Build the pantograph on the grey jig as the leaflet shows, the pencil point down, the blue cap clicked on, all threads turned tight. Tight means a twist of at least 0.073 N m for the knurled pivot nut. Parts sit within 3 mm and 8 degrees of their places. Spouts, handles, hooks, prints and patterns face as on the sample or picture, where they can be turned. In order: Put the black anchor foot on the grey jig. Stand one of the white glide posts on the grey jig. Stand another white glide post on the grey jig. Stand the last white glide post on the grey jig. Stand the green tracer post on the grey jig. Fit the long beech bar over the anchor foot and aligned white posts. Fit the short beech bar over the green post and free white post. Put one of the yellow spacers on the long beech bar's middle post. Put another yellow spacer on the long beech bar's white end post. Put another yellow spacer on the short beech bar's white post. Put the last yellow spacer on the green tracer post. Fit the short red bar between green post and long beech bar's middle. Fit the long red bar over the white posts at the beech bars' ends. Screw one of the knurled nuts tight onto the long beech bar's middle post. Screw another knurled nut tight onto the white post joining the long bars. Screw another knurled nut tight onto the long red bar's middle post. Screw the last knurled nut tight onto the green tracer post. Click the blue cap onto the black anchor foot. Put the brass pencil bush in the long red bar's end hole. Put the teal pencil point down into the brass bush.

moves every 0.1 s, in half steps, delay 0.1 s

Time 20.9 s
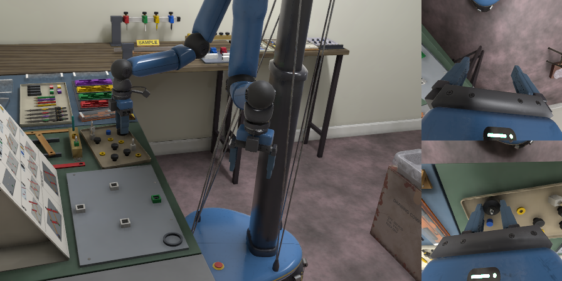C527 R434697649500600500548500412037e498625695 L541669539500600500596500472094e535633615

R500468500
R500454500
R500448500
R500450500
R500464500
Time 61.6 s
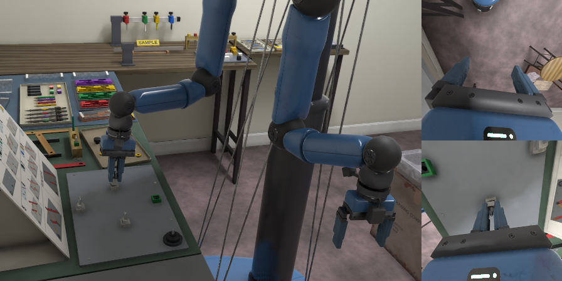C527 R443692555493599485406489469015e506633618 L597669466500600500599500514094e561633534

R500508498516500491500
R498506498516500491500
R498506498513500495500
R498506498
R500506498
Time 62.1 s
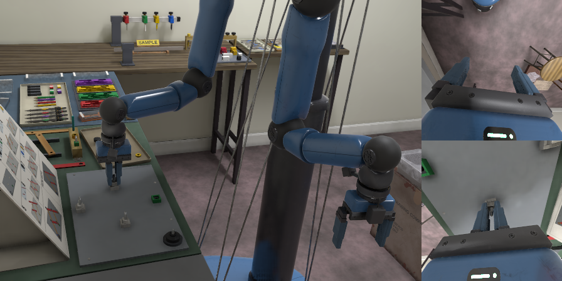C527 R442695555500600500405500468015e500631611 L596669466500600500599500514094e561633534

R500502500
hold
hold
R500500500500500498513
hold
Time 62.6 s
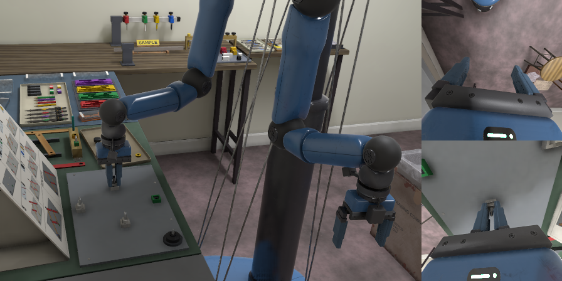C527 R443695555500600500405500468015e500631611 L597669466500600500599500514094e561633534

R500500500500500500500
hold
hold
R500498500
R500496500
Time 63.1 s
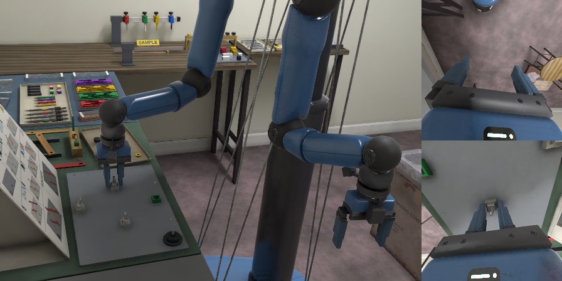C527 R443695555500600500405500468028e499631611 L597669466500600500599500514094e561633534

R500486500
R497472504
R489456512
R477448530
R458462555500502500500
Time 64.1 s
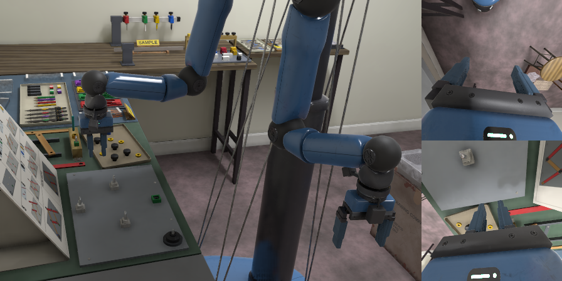C527 R425683578500600500405500469028e496631614 L596669466500600500599500514094e561633534

R436490581
R438490579500502500500
R441490576
R447492567
R461500549
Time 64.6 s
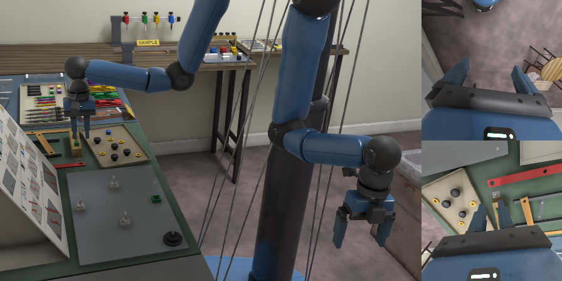C527 R407680600501600499404501470028e486629617 L596669466500600500599500514094e561633534

R477504532
R488504516
R497504504
R500502500
hold
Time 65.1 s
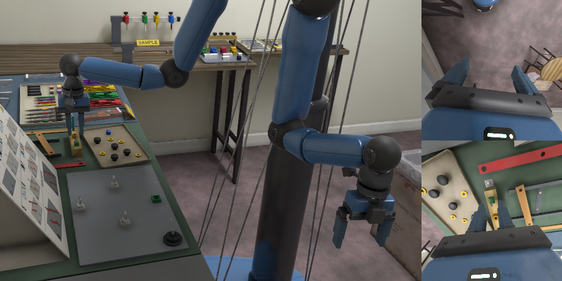C527 R403681606501600500404500470028e481627619 L597669466500600500599500514094e561633534

hold
R500504500500498500500
R500510500500496500500
R500518500500494500500
R500524500
R500528500500498500500
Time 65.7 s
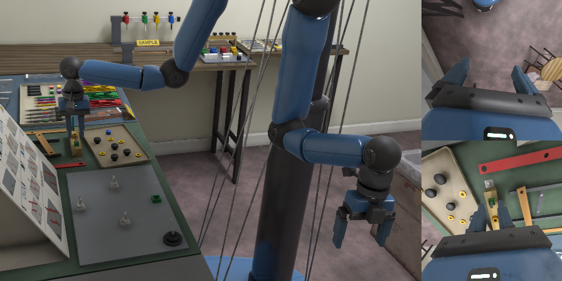C527 R403684606500600500405500467028e481627619 L596669466500600500599500514094e561633534

R500528500
R500524500
R500518500
hold
R500502500
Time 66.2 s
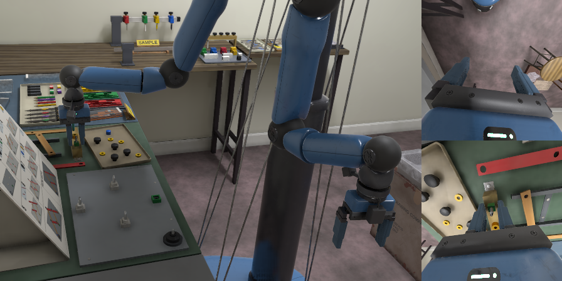C527 R403691606501600500406501467028e481627619 L596669466500600500599500514094e561633534

hold
hold
R500498500500500500483
hold
hold
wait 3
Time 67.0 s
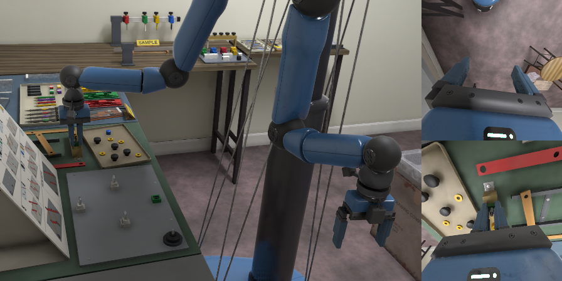C527 R403690606501600500406501467015e481627619 L596669466500600500599500514094e561633534

hold
R500490500500500500495
R505478497
R517466487500500502504
R532462472498500502500
R553474454496500501500
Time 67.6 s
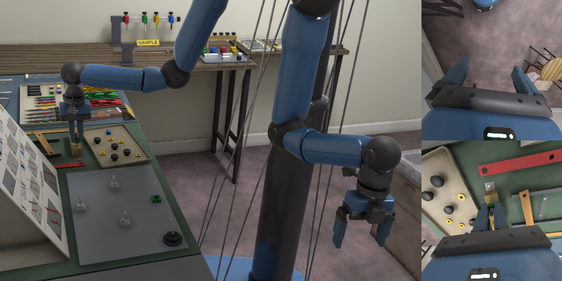C527 R404686604500600500406500467015e483628618 L596669466500600500599500514094e561633534

R570492439496500501500
R575502434496500501500
R575504434494500501500
R577506434493500503500
R577506434493502503500
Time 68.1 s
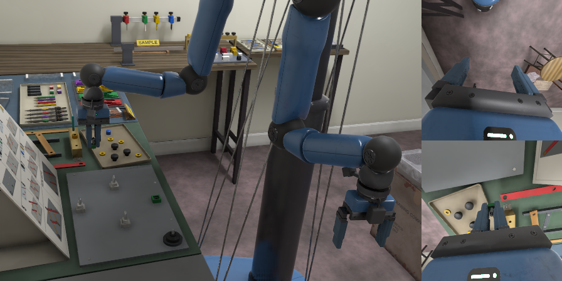C527 R422683588498600496406497467015e498632618 L597669466500600500599500514094e561633534

R576504432493502503500
R574504432494500501500
R575504434494500501500
R575504434493500503500
R575504434493500503500
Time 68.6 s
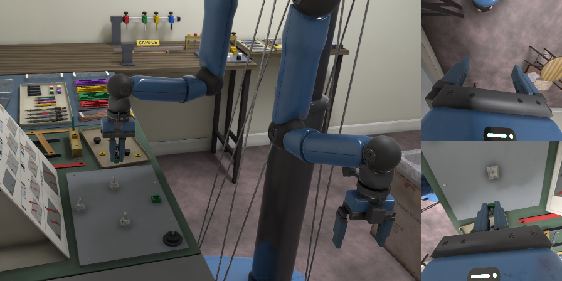C527 R444684570495599491406493468015e511633622 L597669466500600500599500514094e561633534

R576504432494500501500
R576504432494500501500
R574504432493500503500
R570506437494500501500
R561508445496500501500
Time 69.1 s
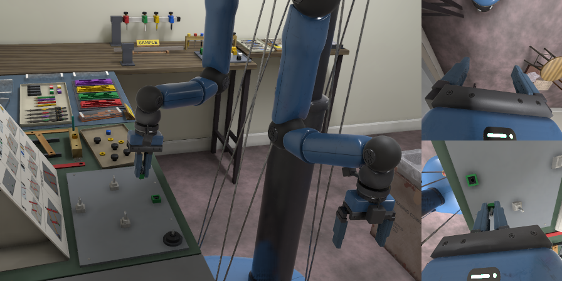C527 R465686551492599486406488469015e514633625 L597669466500600500599500514094e561633534

R543514462496500501500
R523520476
R510518490
R503510496
hold
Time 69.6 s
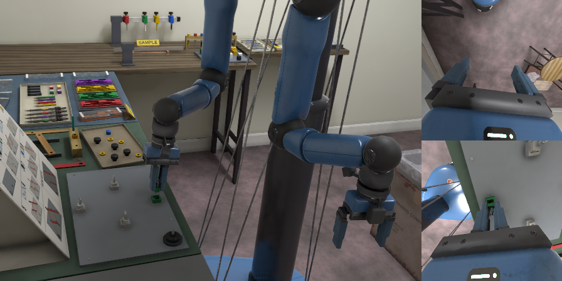C527 R476690542492598483406487469015e513633625 L597669466500600500599500514094e561633534

hold
hold
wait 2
R500502500
R500504502
R500508502
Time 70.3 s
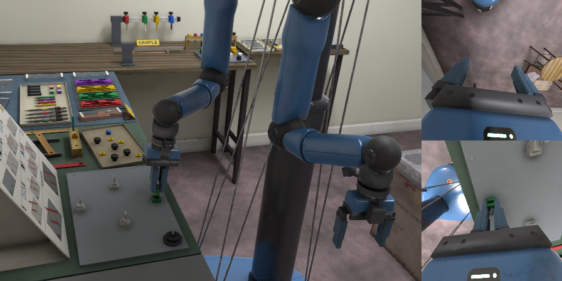C527 R476690542492598483406487469015e513633625 L597669466500600500599500514094e561633534

R500510502
R500508500
R500508500
R498508498
R499508496
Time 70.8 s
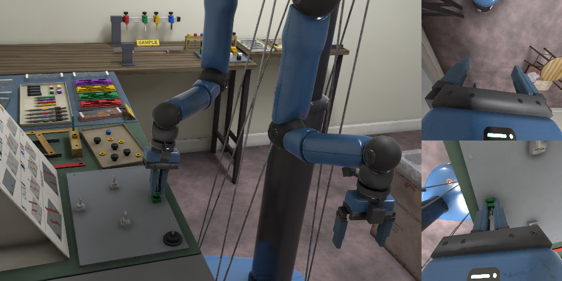C527 R475693542492598483406487469015e513633625 L597669466500600500599500514094e561633534

R500506498
R501502504
R503502507502500498500
R501504504509500496500
R500506502515500495500
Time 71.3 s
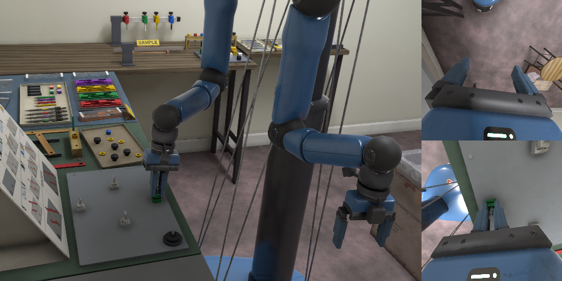C527 R475694542493598484406488469015e513633624 L597669466500600500599500514094e561633534

R500506502518500494500
R498504500518500492500
R498504500516500491500
R498502500509500494500
hold
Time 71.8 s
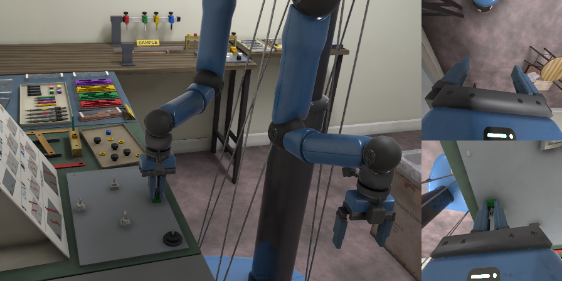C527 R475695541500600499405500468015e509633615 L597669466500600500599500514094e561633534

R500500500
hold
hold
R500500500500500500510
R500500500500500500509
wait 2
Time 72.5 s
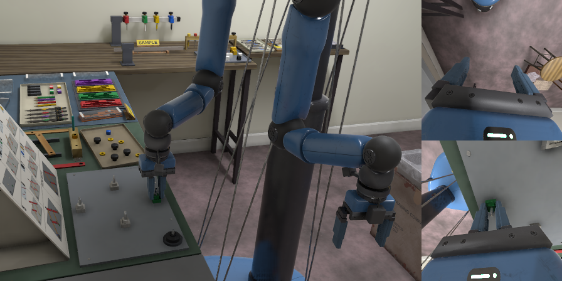C527 R475695541500600500405500468025e508633614 L596669466500600500599500514094e561633534

R500494500
R500484500
R500470500
R500456500
R500454500
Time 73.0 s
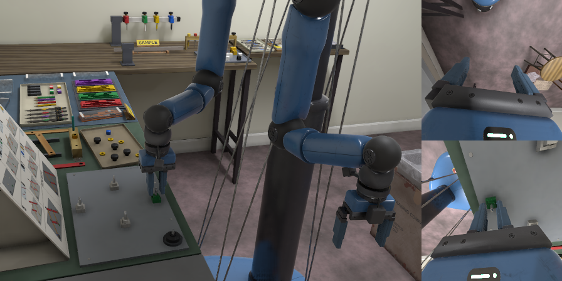C527 R475691541500600500405500468024e508633614 L596669466500600500599500514094e561633534

R500464500
R500480500
hold
R500498500
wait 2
B502497500
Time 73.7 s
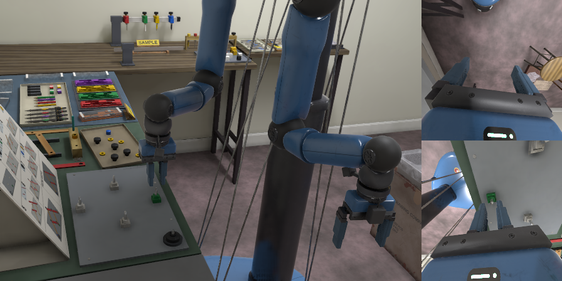C527 R475684541500600500405500468024e508633614 L596669466500600500599500514094e561633534

B509487500
B518474499
B525463499
B529457499
B529456499
